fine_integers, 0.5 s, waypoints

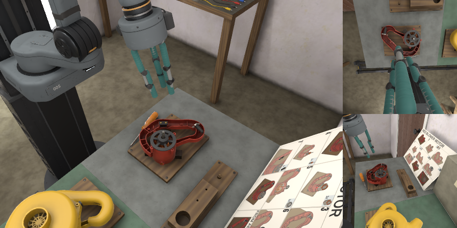R 479 118 216, 27 7 -96, 63 -76 13, 37. Camera 825 -267 670, -43 53 -73, 77 64 2
47934,11827,21639,28876,10660,4345,3717

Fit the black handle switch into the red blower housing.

done
